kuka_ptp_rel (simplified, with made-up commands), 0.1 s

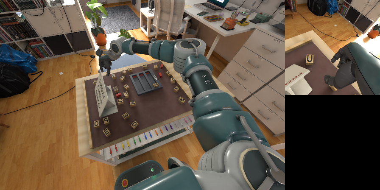R joints 86 26 -98 66 99 -40 15, 689 0 72, -15 26 -95, 89 45 -1, 23, tips 15 21 124, 15 73 125, 6 44 74, -10 40 66, -22 39 60. Torso joints 579. Base. Camera 122 -30 550, 54 -21 -81, -36 -93 0

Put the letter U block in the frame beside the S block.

PTP_REL {A1 -1.89, A2 -5.15, A3 4.09, A4 -8.51, A5 4.67, A6 -6.32, A7 -11.12}
GRIP(23.0)
